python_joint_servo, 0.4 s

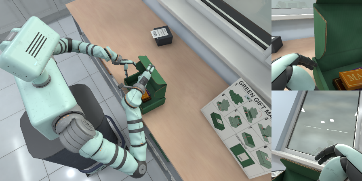R joints 27 45 -30 137 15 -55 94, 466 -79 267, 52 65 -56, 76 -5 65, 58, tips 13 4 104, 17 76 105, 3 75 105. L joints 32 42 -43 116 48 -57 93, 461 52 85, -3 -67 -74, -100 1 3, 81, tips 17 7 104, 18 -86 105, 3 -89 105. Torso joints 249. Base. Camera 165 -501 1021, 23 41 -88, 84 -54 -4
right.servo_j([0.475, 0.783, -0.525, 2.393, 0.265, -0.952, 1.640])
right.gripper.move(0.058)
right.move_thumb(0.013, 0.004, 0.104)
right.move_index(0.017, 0.076, 0.105)
right.move_middle(0.003, 0.075, 0.105)
left.servo_j([0.560, 0.738, -0.746, 2.017, 0.830, -0.999, 1.625])
left.gripper.move(0.081)
left.move_thumb(0.017, 0.007, 0.104)
left.move_index(0.018, -0.086, 0.105)
left.move_middle(0.003, -0.089, 0.105)
torso.move(0.249)
base.move(0.000, 0.000, 0.000)

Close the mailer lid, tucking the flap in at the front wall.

right.servo_j([0.737, 0.849, -0.488, 2.365, 0.820, -1.346, 1.800])
right.gripper.move(0.059)
right.move_index(0.018, 0.075, 0.105)
left.servo_j([0.561, 0.732, -0.754, 2.006, 0.828, -0.993, 1.615])
left.move_thumb(0.013, 0.009, 0.103)
left.move_index(0.018, -0.088, 0.104)
